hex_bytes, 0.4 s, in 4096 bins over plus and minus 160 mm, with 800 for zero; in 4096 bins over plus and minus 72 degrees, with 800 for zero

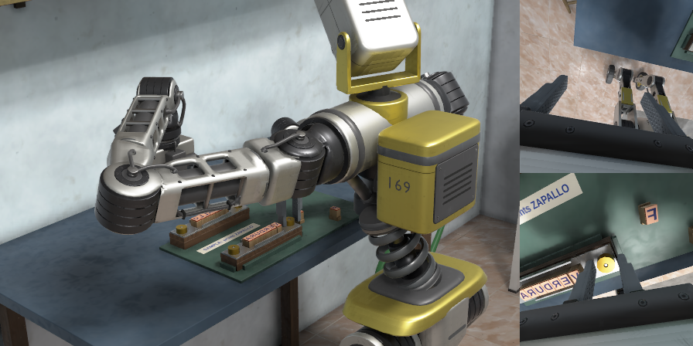R 42 838 1826, 0 100 1, 78 -1 63, 33. L -186 623 1419, 0 100 0, 68 0 74, 110. Base. Camera 895, -1 37 93, 100 3 0

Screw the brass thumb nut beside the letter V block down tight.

8057FE8037FE7FC2F9B30800800800800800800000800800800
